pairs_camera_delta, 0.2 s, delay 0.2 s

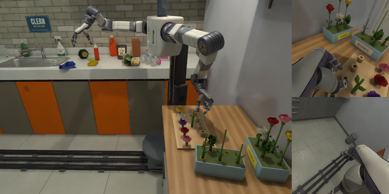R -441 -372 1275, 2 89 45, -92 19 -33, 96, tips 15 -12 123, 21 106 124, 4 106 125, -13 107 122, -28 104 102. L 325 81 1064, -41 90 -18, -80 -26 55, 14, tips 15 -27 125, 15 -68 126, 6 -44 74, -10 -40 66, -22 -39 60. Camera 670, -2 -89 -45

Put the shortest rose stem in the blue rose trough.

R: position x=+0 y=+0 z=+0 rotation rx=+0.0 ry=+0.1 rz=+0.1 | L: position x=-23 y=+9 z=+24 rotation rx=+0.0 ry=+1.1 rz=+0.5 grip=-1 thumb thumb_x=+0 thumb_y=+0 thumb_z=+0 index index_x=+0 index_y=+0 index_z=+0 middle middle_x=+0 middle_y=+0 middle_z=+0 ring ring_x=+0 ring_y=+0 ring_z=+0 little little_x=+0 little_y=+0 little_z=+0
